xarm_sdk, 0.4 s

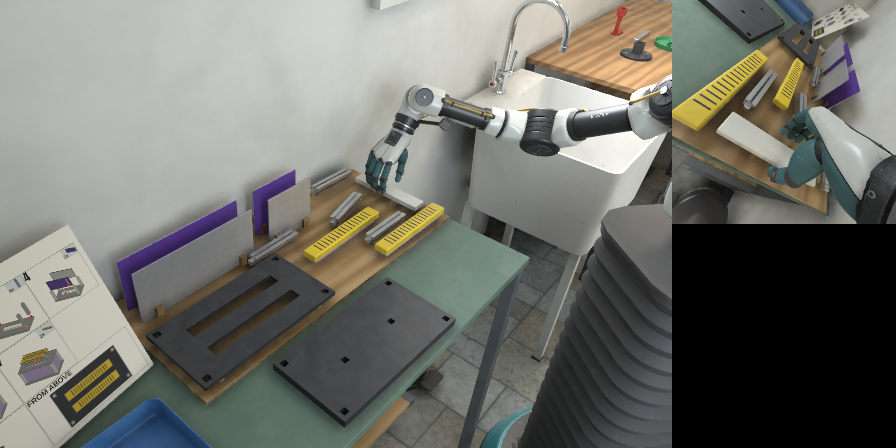R 499 -497 916, 0 0 -100, 77 64 0, 54, tips 15 12 124, 21 81 126, 4 82 125, -12 82 122, -27 84 109. Base. Camera 863 761 1742, -14 -79 -60, -99 15 4
arm.set_servo_cartesian([498.9, -497.0, 915.6, 179.9, -0.2, 130.0])
arm.set_gripper_position(480)
arm.move_thumb(15.3, 12.3, 124.0)
arm.move_index(21.0, 81.3, 125.5)
arm.move_middle(4.0, 81.7, 125.2)
arm.move_ring(-12.4, 82.2, 121.8)
arm.move_little(-27.5, 83.8, 109.3)
base.move(0.0, 0.0, 0.0)

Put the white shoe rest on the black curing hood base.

arm.set_servo_cartesian([498.4, -497.4, 899.3, 180.0, -0.1, 130.1])
arm.set_gripper_position(483)
arm.move_thumb(15.5, 12.0, 124.0)
arm.move_index(21.0, 81.5, 125.5)
arm.move_middle(4.1, 82.1, 125.3)
arm.move_ring(-12.5, 82.0, 121.8)
arm.move_little(-27.4, 83.4, 109.4)
base.move(-0.1, -0.2, 0.0)
